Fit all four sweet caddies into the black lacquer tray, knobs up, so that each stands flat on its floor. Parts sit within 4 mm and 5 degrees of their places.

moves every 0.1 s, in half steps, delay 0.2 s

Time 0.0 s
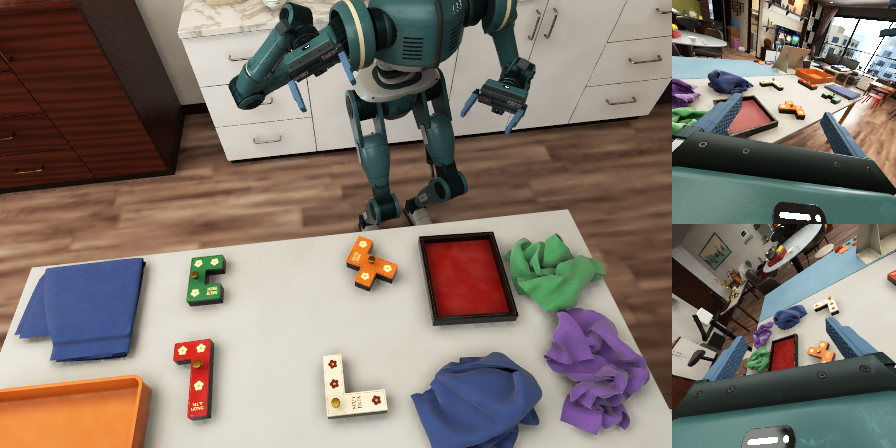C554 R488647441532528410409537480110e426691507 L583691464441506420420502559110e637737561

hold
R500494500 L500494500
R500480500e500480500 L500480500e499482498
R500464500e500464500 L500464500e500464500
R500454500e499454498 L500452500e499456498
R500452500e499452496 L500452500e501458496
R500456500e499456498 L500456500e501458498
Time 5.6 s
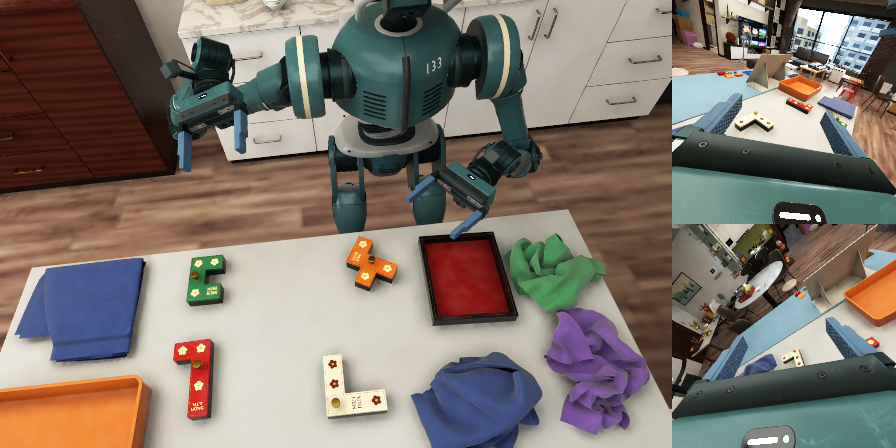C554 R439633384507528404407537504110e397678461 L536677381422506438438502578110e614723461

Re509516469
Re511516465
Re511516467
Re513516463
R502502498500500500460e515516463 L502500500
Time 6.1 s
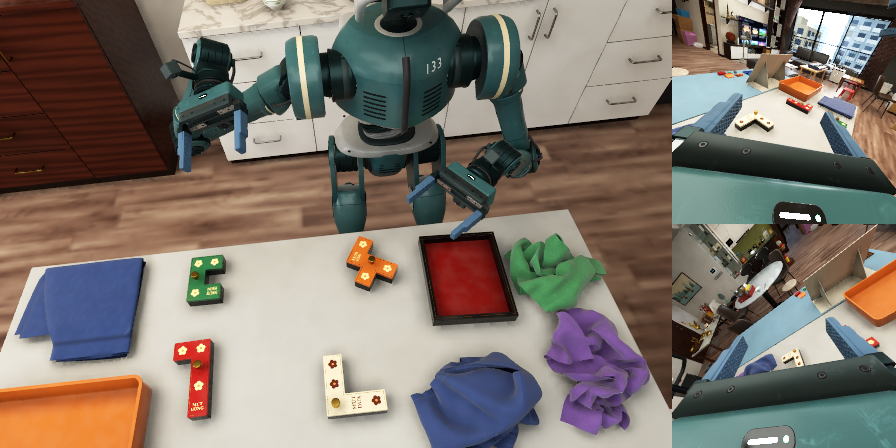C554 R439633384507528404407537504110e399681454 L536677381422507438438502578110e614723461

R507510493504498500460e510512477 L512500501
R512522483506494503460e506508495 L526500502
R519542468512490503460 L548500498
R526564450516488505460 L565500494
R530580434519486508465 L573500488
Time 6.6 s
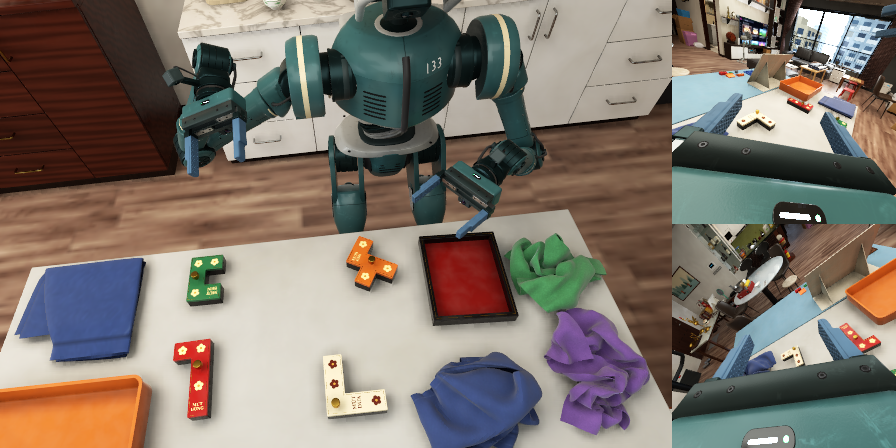C554 R441637381510532406407536502086e402685447 L540677381422507438438502578110e617722462

R531590424521484508500 L577500487
R531594420521482508500 L579500489
R535596423521482510500 L579498491
R539596423521482512500 L579498495
R538592427519482512500e504478456 L576500499
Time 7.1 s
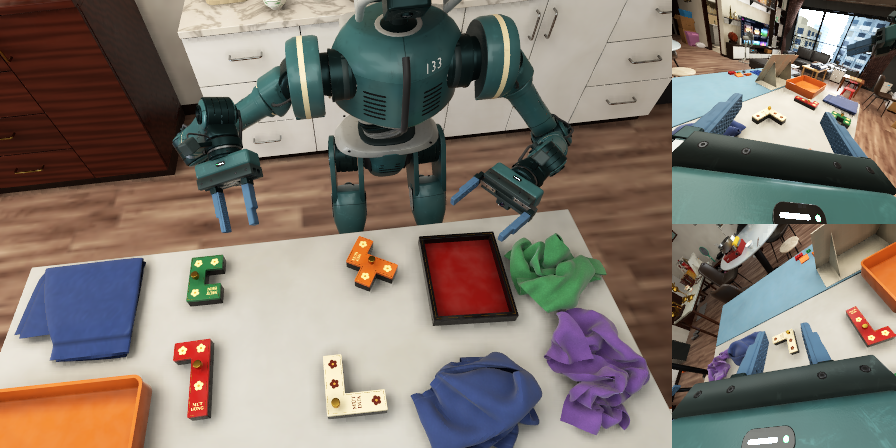C554 R450663360521552417404528494046e401683448 L563677378422507438438502578110e635711471

R540594427519482512500e521502438 L578500503
R546594430519482512500e536522429 L576500507
R550594432519482514500 L575500511
R554594434519482514500 L577500515
R558592437517482514500 L575500519
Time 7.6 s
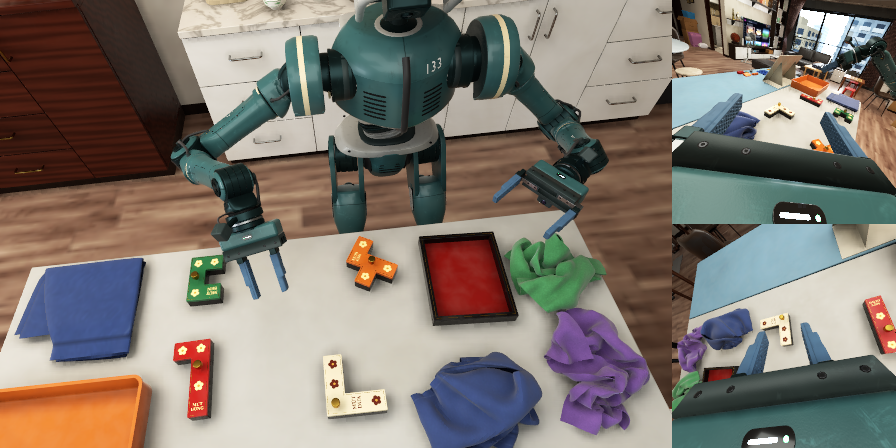C554 R460686343526568431403520484046e404683436 L582677379422507438438502578110e639708478

R560592439517482516500 L573500520
R559594441517482516500 L572500524
R559594443517482518500 L572500524
R555592449517482518500 L566500522
R548584454515484517500 L559502515
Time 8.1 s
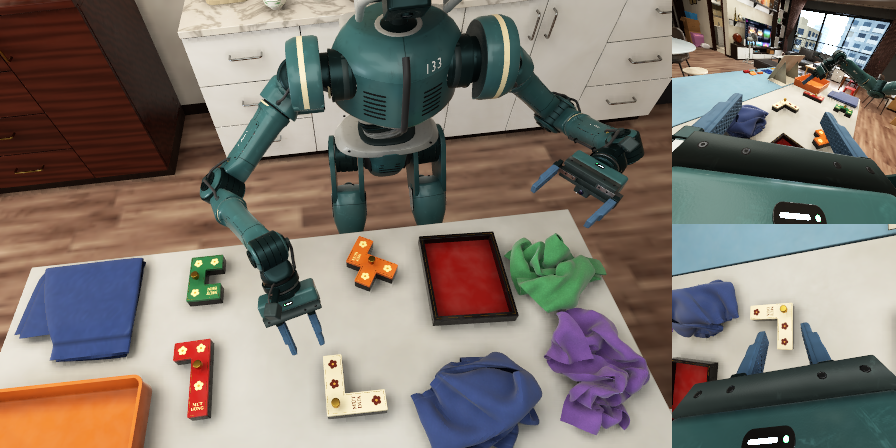C554 R477714324525583450406510469046e427692413 L604676386422506438438502578110e638707487

R533572463513484517500 L543502508
R521558470511486515500 L526500502
R510540481507490511500 L510498501
R505524490503494506500 L502500500
R500512496
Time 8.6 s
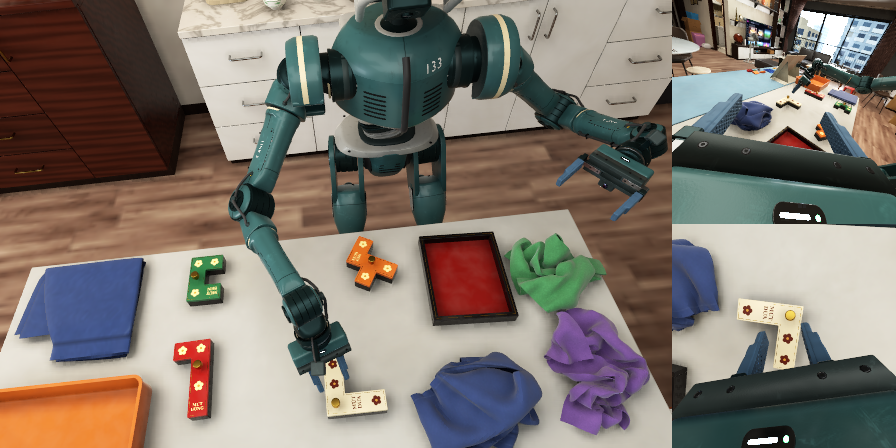C554 R485732315518591463410501457046e443691403 L614677388422506438438502578110e639706487

hold
R500498498500500500500
hold
hold
R498508496
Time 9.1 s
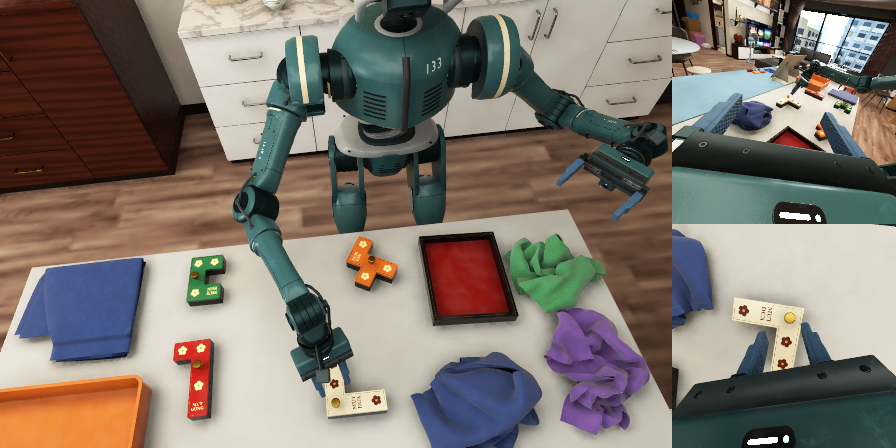C554 R485734314518592464410500456046e444690402 L614677388422506438438502578110e639706487

R497518490
R496530482
R496538478
R502540480
R503536484
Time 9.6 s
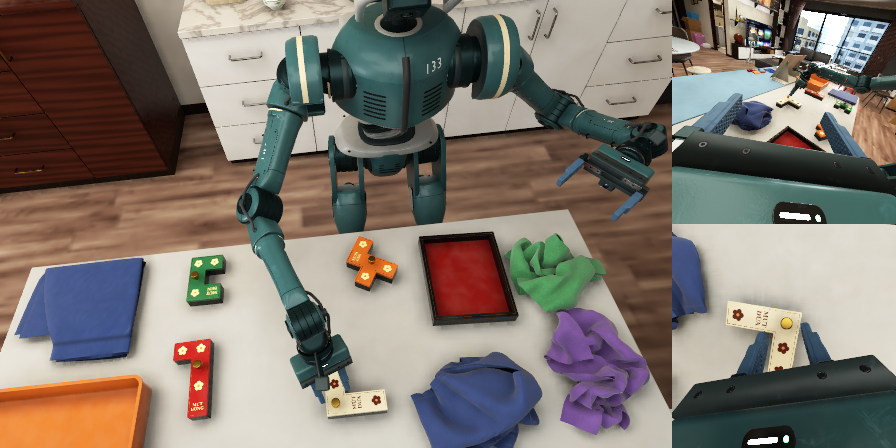C554 R484740311518592464410500456046e447690401 L614677388422507438438502578110e639706487

R503524490
R503514494
R502506498
hold
hold
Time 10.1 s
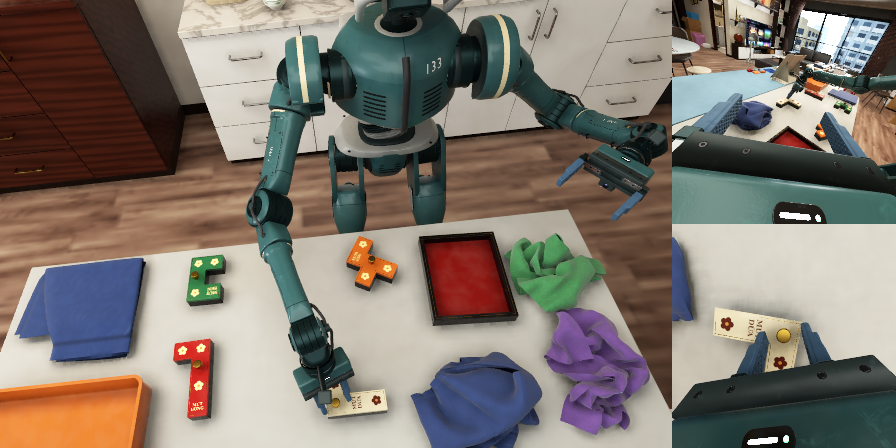C554 R485746308518592464410500456046e452690399 L614677388422507438438502578110e639706487

R498500500500500500462
hold
hold
hold
hold
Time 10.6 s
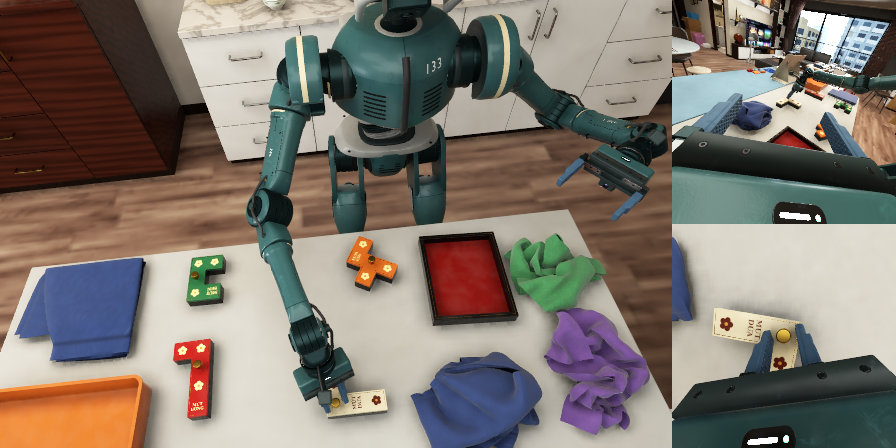C554 R485746308518592464410500456028e452691399 L614677388422506438438502578110e639706487

hold
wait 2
R500490500
R500478500
R502454498
R504434502
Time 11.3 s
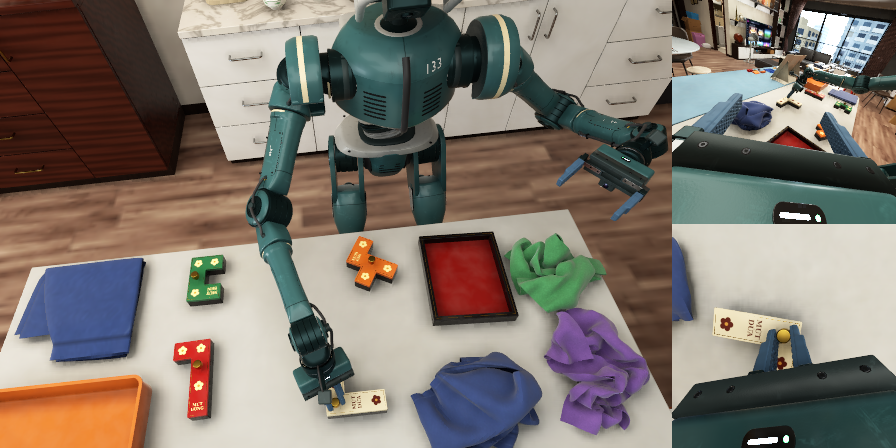C554 R485745308518592464410500456018e452690399 L614677388422507438438502578110e639706487

R525420518
R545426538e488500505
R569450558
R586478572502502500500
R594496576
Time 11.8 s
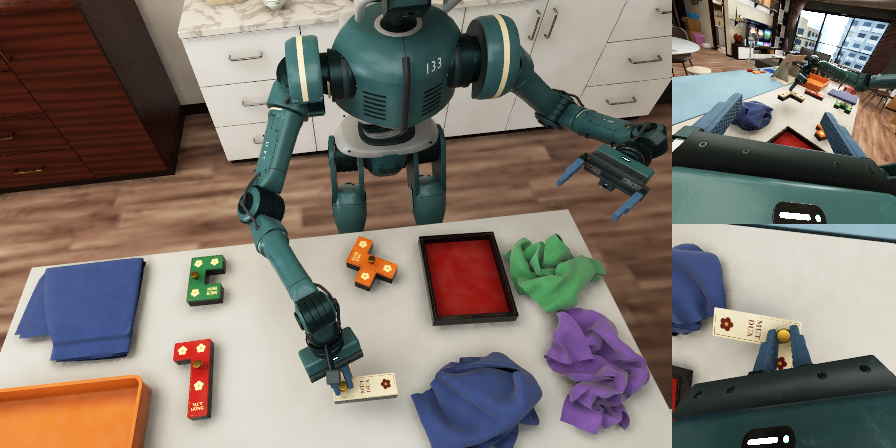C554 R494726316518592464410500456018e447689400 L614677388422506438438502578110e639706487

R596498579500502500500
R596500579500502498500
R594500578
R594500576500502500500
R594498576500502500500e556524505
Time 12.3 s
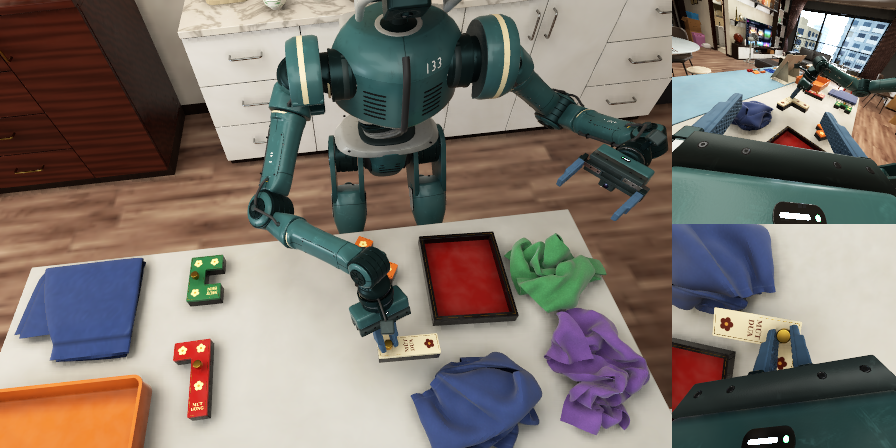C554 R519726336517592464409500458018e453695402 L614677388422506438438502578110e639706487

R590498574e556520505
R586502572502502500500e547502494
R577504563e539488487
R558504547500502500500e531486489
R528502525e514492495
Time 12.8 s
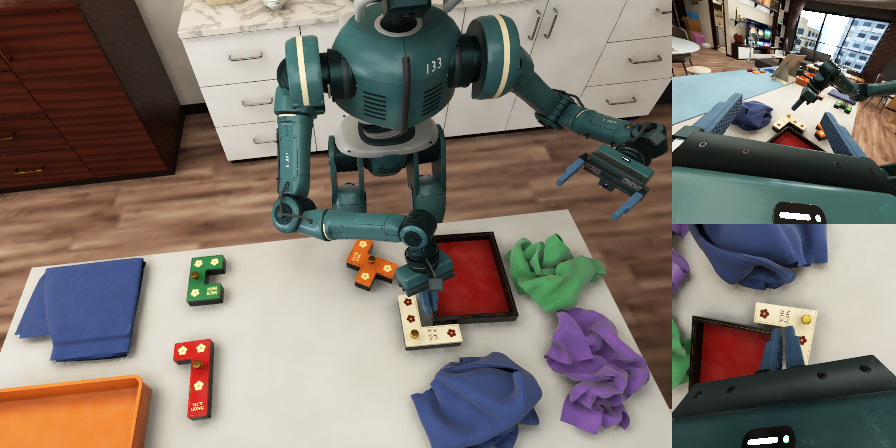C554 R543726356516592464409500459007e467697401 L614677388422507438438502578110e639706487

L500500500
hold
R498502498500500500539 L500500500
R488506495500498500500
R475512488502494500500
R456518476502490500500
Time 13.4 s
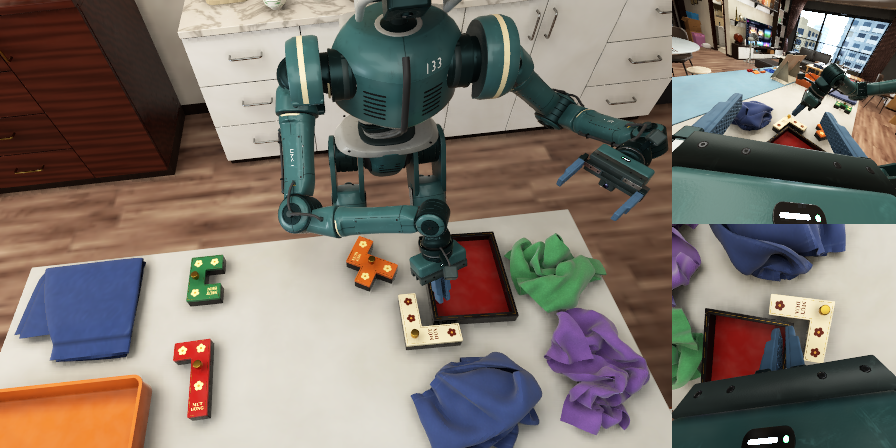C554 R546726359516592463408500460007e469696401 L614677388422506438438502578110e639706487

R440526469502488502500
R440528469502486502500
R448524473504486500500
R463516483502488500500
R477510490
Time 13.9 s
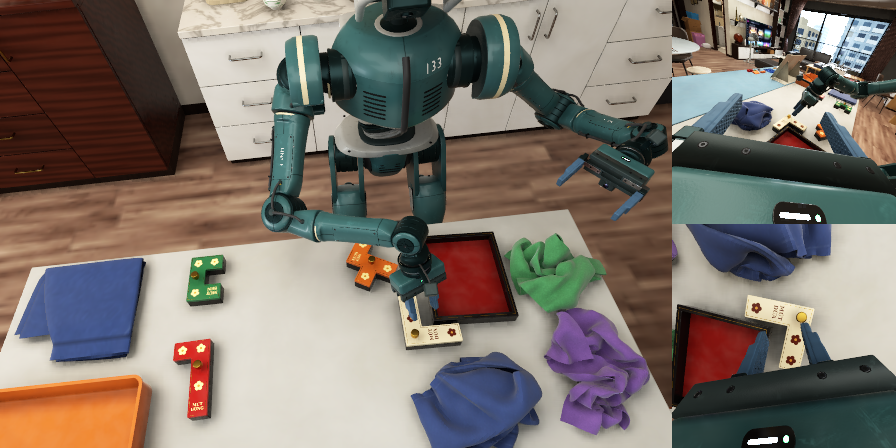C554 R533732352519592467413500450046e455696402 L614677388422506438438502578110e639706487

R490504495500498500500
hold
hold
R500502500
R502508496
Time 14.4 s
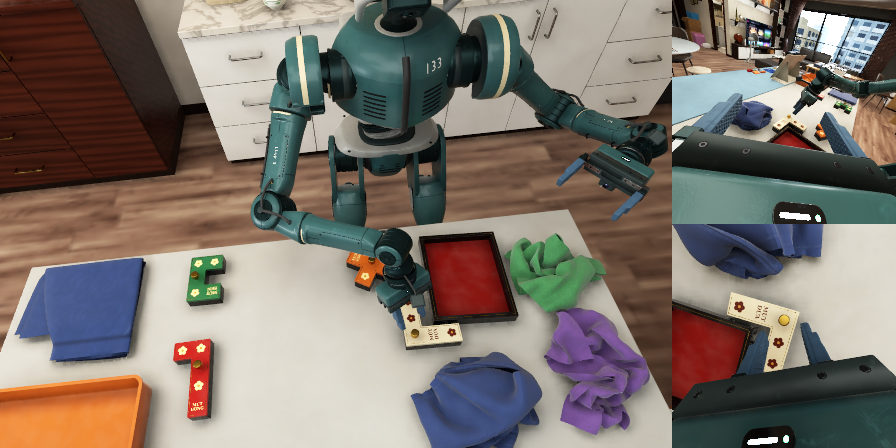C554 R529734350520593468415500447046e453696403 L614677388422506438438502578110e639706487

R505518494
R507530491
R507542487
R507540487
R507534489
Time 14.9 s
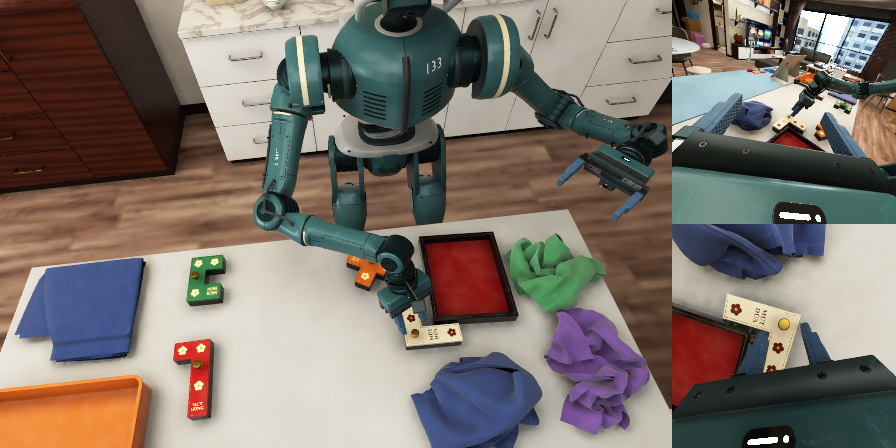C554 R530740348520593468415500447046e455698403 L614677388422506438438502578110e639706487

R507524493
R504514496
R500506498
hold
hold
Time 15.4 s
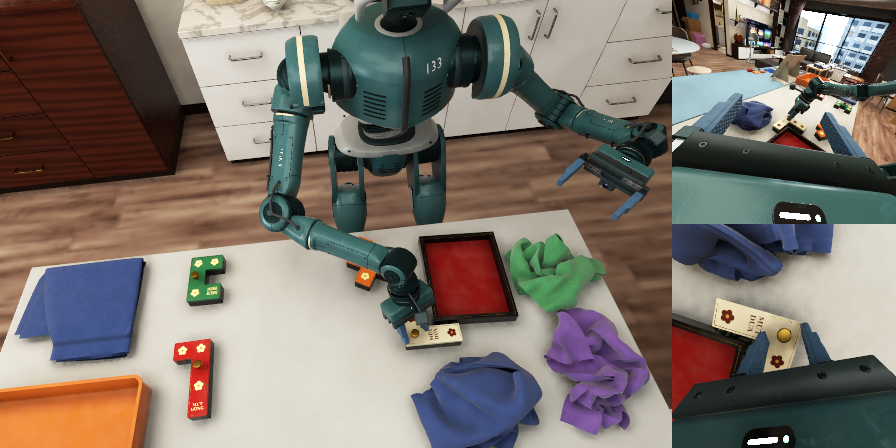C554 R531746346520593468415500447046e457699404 L614677388422507438438502578110e639706487

R500500500500500500463
hold
hold
hold
hold
hold
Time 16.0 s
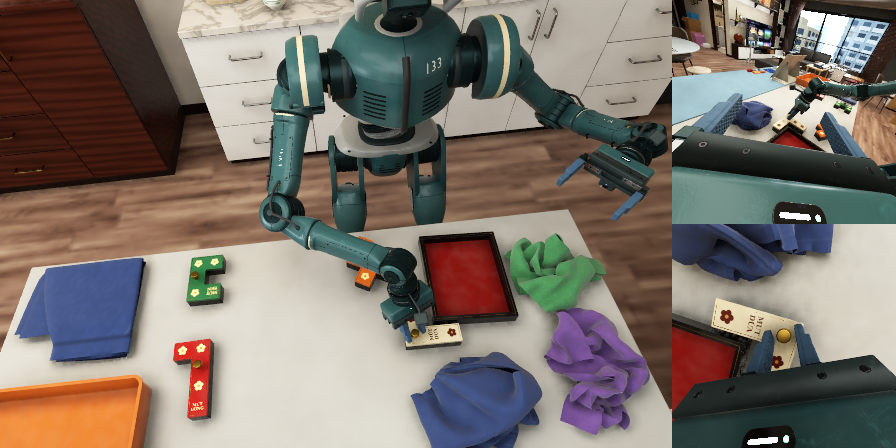C554 R531746346520593468415500447021e457699404 L614677388422506438438502578110e639706487

hold
hold
R500492498
R500480500
R500458500
R502442502
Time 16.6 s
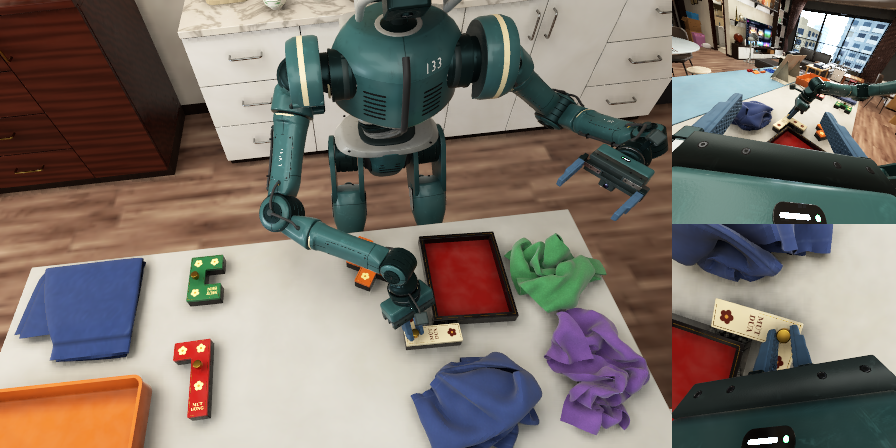C554 R531744346520593468415500447018e457698403 L614677388422506438438502578110e639706487

R515426511
R530422525
R550442543500502500500
R563470556
R565492556500504500500
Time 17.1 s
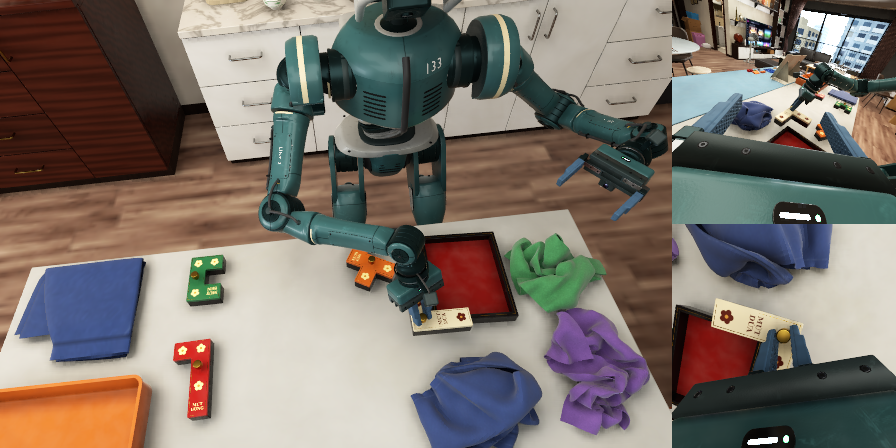C554 R536728349520593468415500447018e458694400 L614677388422506438438502578110e639706487

R556504549500504498500
R545518540
R534526529
R521530518
R511530511
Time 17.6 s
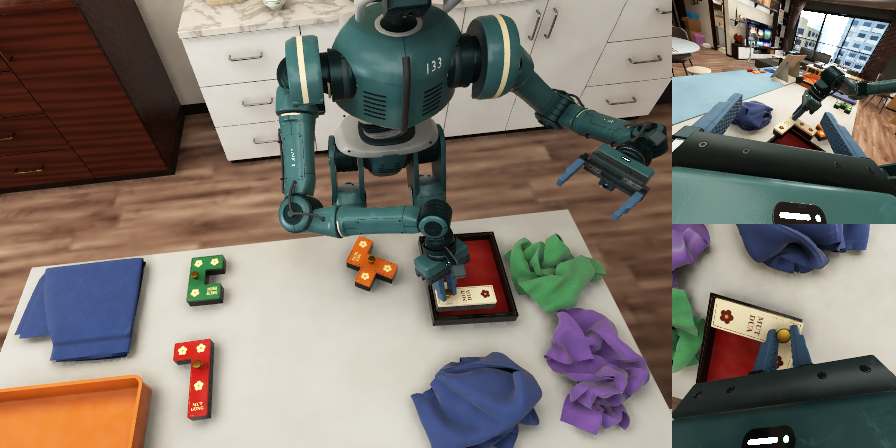C554 R551729363520593467414500449018e470696400 L614677388422506438438502578110e639706487

R504520502
R502512500
R500506500500502500500
hold
hold
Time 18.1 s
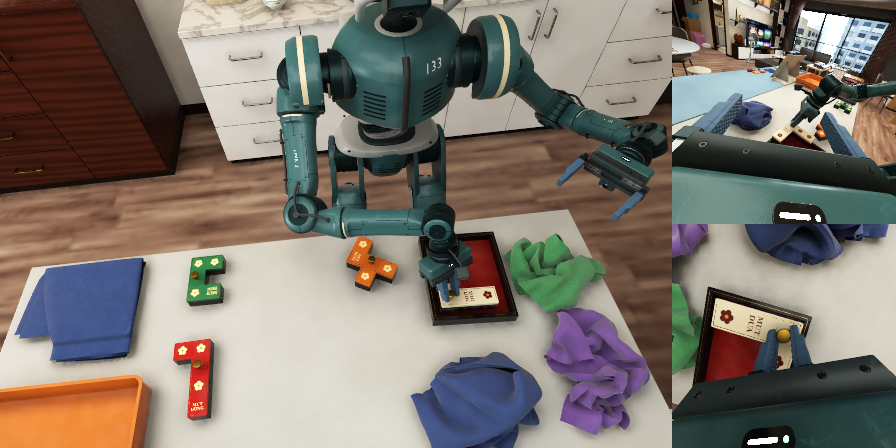C554 R553735364520593467414500450018e471698402 L614677388422507438438502578110e639706487

hold
R500502500
R500506502e501508506
R500508502
R500506500
R500506500
R500506500
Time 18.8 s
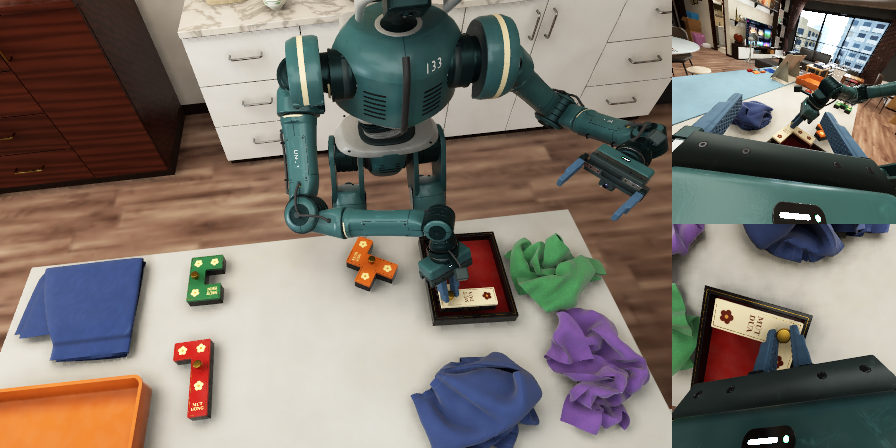C554 R553736364519593467413500450018e472700403 L614677388422507438438502578110e639706487

R500508502
R500510502
R500510500
R500508498
R498510498
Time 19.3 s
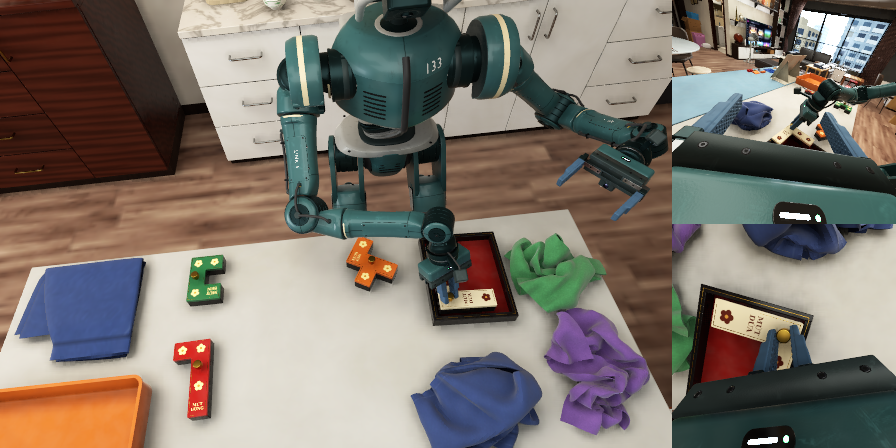C554 R553738365519593467413500450018e471700403 L614677388422506438438502578110e639706487

R498510498
R496510498
R498508498
R498508498
R500508500
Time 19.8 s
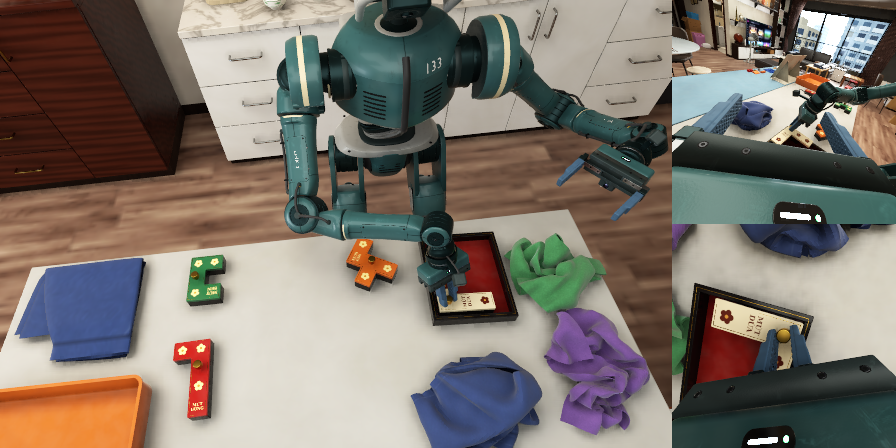C554 R552741364519593467413500450018e471701404 L614677388422506438438502578110e639706487

R500508500
R500506500
R500504500
hold
hold
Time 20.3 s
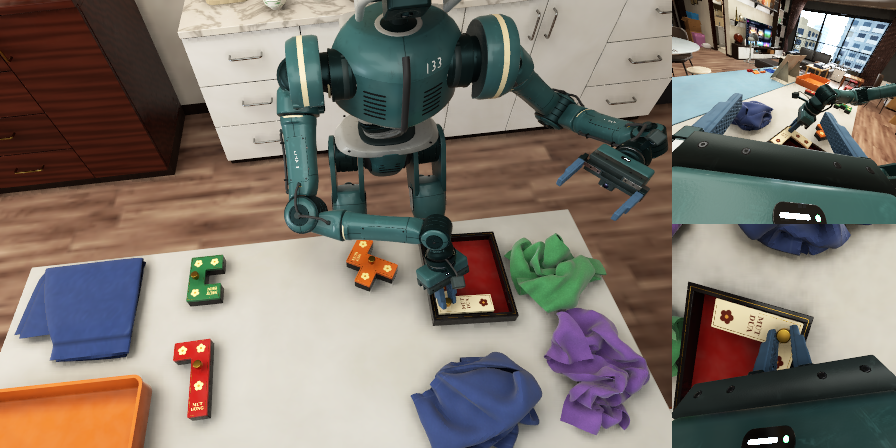C554 R552743364519593467413500450018e471702404 L614677388422506438438502578110e639706487

R500500500
hold
hold
hold
R500500500500500500514
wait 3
R500496500
R500486500
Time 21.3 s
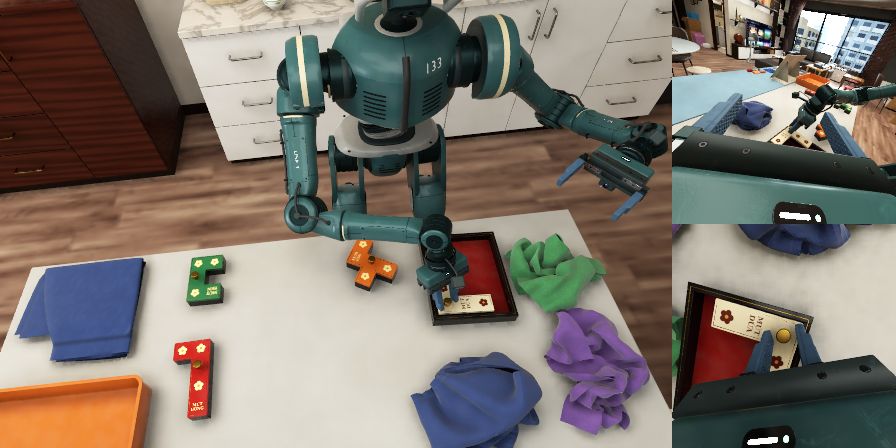C554 R552743364519592467413500450032e471702404 L614677388422506438438502578110e639706487

R496470500
R484446497
R459434490502502500514
R421448485502508500500
R389470478500514500500
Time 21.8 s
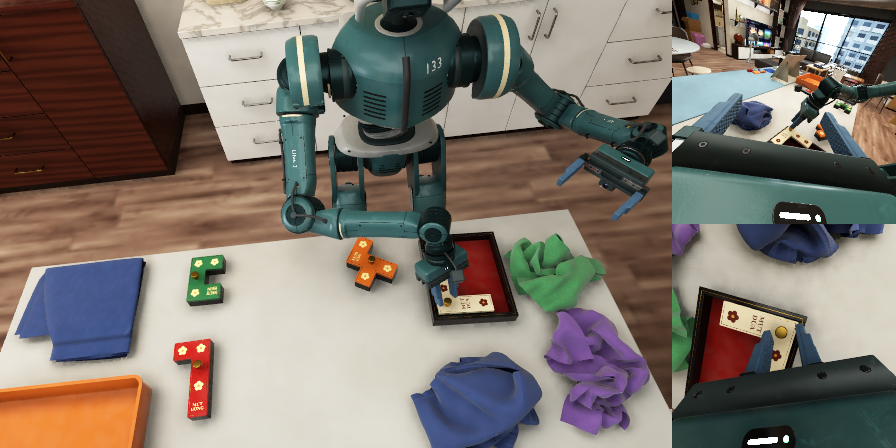C554 R548733363519593467413500450034e467698402 L615677388422506438438502578110e639706487

R376490475500520500500
R376498475500524500500
R376500477500524500500
R374502477500524502500
R376502475500524502500
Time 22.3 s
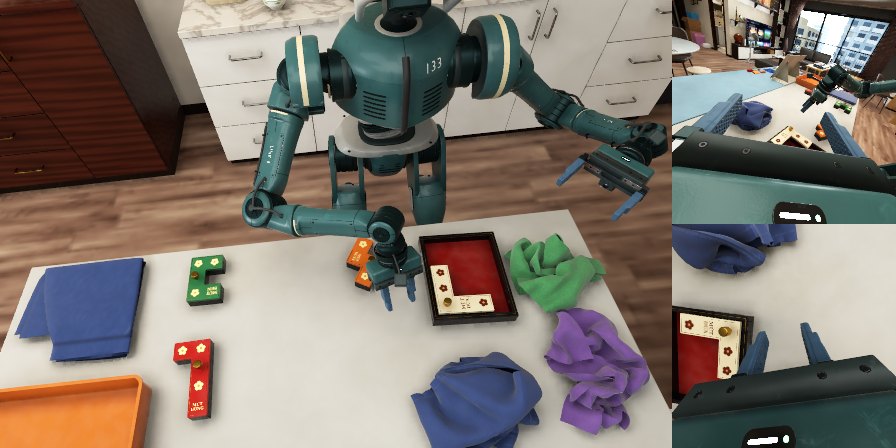C554 R516728357513592464406501467046e442696407 L614677388422506438438502578110e639706487

R376502475500524500500
R376500477500524500500
R374500477500524500500
R376500475500524500500
R376502477500524502500
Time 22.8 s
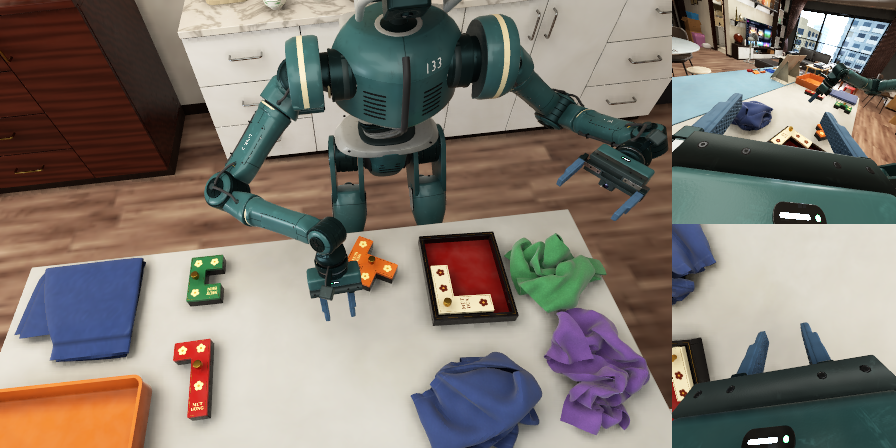C554 R482728351505592462401501489046e421691418 L614677388422506438438502578110e639706487

R376500477500524502500
R376500477500524500500
R376500477500524500500
R376502477500524502500
R374500477500526502500
